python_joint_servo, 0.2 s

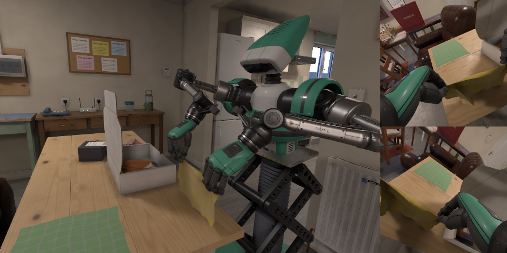R joints 117 27 -108 113 64 -70 96, 490 13 942, -2 9 -100, 100 -1 -2, 0, tips 14 42 124, 22 50 126, 5 50 125, -13 47 122, -28 49 110. L joints 51 75 -41 125 67 -61 54, 488 213 941, -2 -33 -94, -100 0 2, 0, tips 16 -48 121, 16 -60 126, 3 -55 124, -12 -51 121, -28 -53 109. Torso joints 220. Base. Camera 796 638 1205, -47 -86 -21, -88 47 3
right.servo_j([2.050, 0.475, -1.887, 1.977, 1.119, -1.215, 1.672])
right.gripper.move(0.000)
right.move_thumb(0.014, 0.042, 0.124)
right.move_index(0.022, 0.050, 0.126)
right.move_middle(0.005, 0.050, 0.125)
right.move_ring(-0.013, 0.047, 0.122)
right.move_little(-0.028, 0.049, 0.110)
left.servo_j([0.882, 1.303, -0.710, 2.178, 1.171, -1.062, 0.936])
left.gripper.move(0.000)
left.move_thumb(0.016, -0.048, 0.121)
left.move_index(0.016, -0.060, 0.126)
left.move_middle(0.003, -0.055, 0.124)
left.move_ring(-0.012, -0.051, 0.121)
left.move_little(-0.028, -0.053, 0.109)
torso.move(0.220)
base.move(0.000, 0.000, 0.000)

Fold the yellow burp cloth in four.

right.servo_j([2.029, 0.462, -1.896, 1.958, 1.117, -1.213, 1.665])
right.move_thumb(0.020, 0.078, 0.104)
right.move_index(0.018, 0.027, 0.114)
right.move_middle(0.005, 0.040, 0.119)
right.move_little(-0.028, 0.050, 0.110)
left.servo_j([0.905, 1.252, -0.739, 2.179, 1.091, -1.151, 0.943])
left.move_thumb(0.019, -0.072, 0.106)
left.move_index(0.019, -0.037, 0.116)
left.move_middle(0.004, -0.047, 0.120)
